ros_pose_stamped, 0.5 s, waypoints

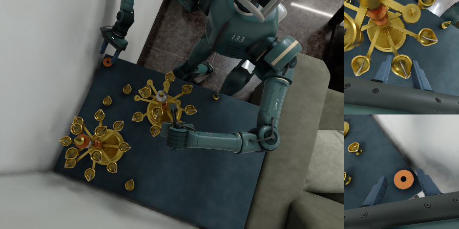R 489 -360 60, 76 6 -64, 8 -100 0, 63. L 486 133 213, -25 -23 -94, -68 73 0, 39. Base. Camera 596 225 1120, -13 -15 -98, -74 68 0
right_pose: {position: {x: 0.4885, y: -0.3596, z: 0.0605}, orientation: {x: -0.906, y: -0.037, z: -0.422, w: 0.018}}
right_gripper: {position: 0.0626}
left_pose: {position: {x: 0.4855, y: 0.1335, z: 0.2134}, orientation: {x: 0.361, y: -0.916, z: 0.062, w: 0.163}}
left_gripper: {position: 0.0391}
base: {forward: 0.0000, left: 0.0000, turn_left: 0.000}

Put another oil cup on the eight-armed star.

right_pose: {position: {x: 0.4884, y: -0.3603, z: 0.0609}, orientation: {x: -0.906, y: -0.037, z: -0.422, w: 0.018}}
left_pose: {position: {x: 0.4882, y: 0.1364, z: 0.1954}, orientation: {x: 0.356, y: -0.918, z: 0.061, w: 0.161}}
left_gripper: {position: 0.0292}
base: {forward: -0.0002, left: -0.0001, turn_left: 0.000}
